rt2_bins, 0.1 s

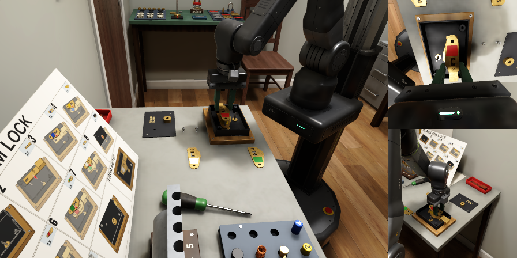R 426 -85 67, 0 -1 -100, 88 -47 0, 33. Base. Camera 942 434 489, -50 -65 -58, -81 59 3

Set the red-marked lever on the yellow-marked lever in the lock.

0 128 128 126 129 128 128 196 128 128 128
